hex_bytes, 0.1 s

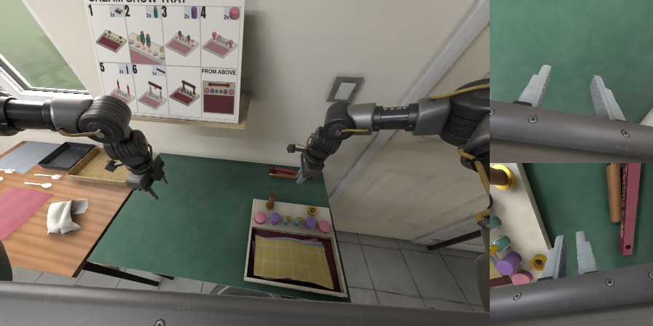R 224 542 392, -13 99 2, 15 0 99, 15. L -302 492 312, 0 100 0, 15 0 99, 55. Base. Head 3 49. Camera 1444, 0 75 66, 100 0 0

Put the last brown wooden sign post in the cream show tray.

87F87C82A8007C27F7DD18008008008008008007FA800800800800800
